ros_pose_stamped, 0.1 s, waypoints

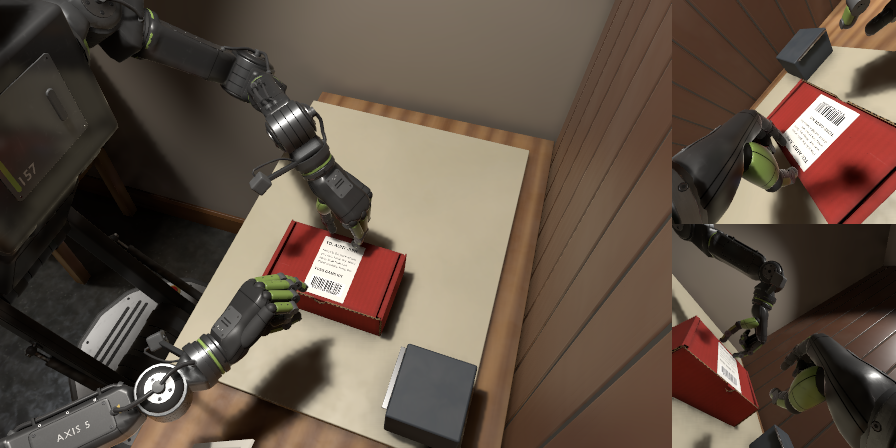R 494 -33 162, 57 61 -56, -1 68 73, 18, tips 15 24 124, 15 70 126, 7 44 74, -10 40 66, -21 39 60. L 501 146 92, 1 0 -100, -96 27 -1, 22, tips 12 -20 124, 15 -71 125, 7 -43 75, -10 -40 66, -21 -39 60. Base. Camera 710 -359 895, -23 53 -81, 93 36 -3
right_pose: {position: {x: 0.4942, y: -0.0333, z: 0.1615}, orientation: {x: 0.116, y: 0.875, z: 0.383, w: 0.273}}
right_gripper: {position: 0.0179}
right_thumb: {thumb_x: 0.0148, thumb_y: 0.0238, thumb_z: 0.1242}
right_index: {index_x: 0.0151, index_y: 0.0697, index_z: 0.1256}
right_middle: {middle_x: 0.0066, middle_y: 0.0438, middle_z: 0.0743}
right_ring: {ring_x: -0.0099, ring_y: 0.0401, ring_z: 0.0664}
right_little: {little_x: -0.0209, little_y: 0.0390, little_z: 0.0598}
left_pose: {position: {x: 0.5005, y: 0.1463, z: 0.0920}, orientation: {x: -0.603, y: 0.798, z: -0.004, w: 0.006}}
left_gripper: {position: 0.0224}
left_thumb: {thumb_x: 0.0124, thumb_y: -0.0199, thumb_z: 0.1244}
left_index: {index_x: 0.0145, index_y: -0.0712, index_z: 0.1252}
left_middle: {middle_x: 0.0066, middle_y: -0.0435, middle_z: 0.0746}
left_ring: {ring_x: -0.0096, ring_y: -0.0401, ring_z: 0.0664}
left_little: {little_x: -0.0214, little_y: -0.0391, little_z: 0.0598}
base: {forward: 0.0000, left: 0.0000, turn_left: 0.000}

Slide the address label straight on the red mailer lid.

right_pose: {position: {x: 0.4948, y: -0.0329, z: 0.1611}, orientation: {x: 0.109, y: 0.875, z: 0.387, w: 0.270}}
right_gripper: {position: 0.0177}
right_thumb: {thumb_x: 0.0151, thumb_y: 0.0236, thumb_z: 0.1243}
right_index: {index_x: 0.0150, index_y: 0.0693, index_z: 0.1248}
right_ring: {ring_x: -0.0100, ring_y: 0.0402, ring_z: 0.0654}
right_little: {little_x: -0.0209, little_y: 0.0391, little_z: 0.0595}
left_pose: {position: {x: 0.4999, y: 0.1245, z: 0.0868}, orientation: {x: -0.601, y: 0.799, z: 0.000, w: 0.001}}
left_gripper: {position: 0.0213}
left_thumb: {thumb_x: 0.0169, thumb_y: -0.0234, thumb_z: 0.1242}
left_index: {index_x: 0.0134, index_y: -0.0760, index_z: 0.1262}
left_middle: {middle_x: 0.0066, middle_y: -0.0435, middle_z: 0.0747}
left_ring: {ring_x: -0.0096, ring_y: -0.0401, ring_z: 0.0665}
left_little: {little_x: -0.0208, little_y: -0.0393, little_z: 0.0586}
base: {forward: 0.0000, left: -0.0001, turn_left: -0.001}
